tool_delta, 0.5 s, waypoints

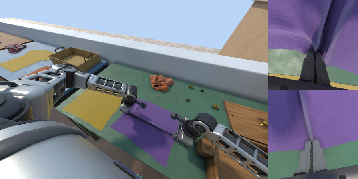R 224 529 156, -16 98 8, 49 1 87, 2. L -47 529 309, -15 98 9, -50 0 -87, 2. Base. Head 28 46. Camera 548, 0 72 69, 100 0 0

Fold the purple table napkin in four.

R493486412500500498501 L506519412500500497501 B500500500
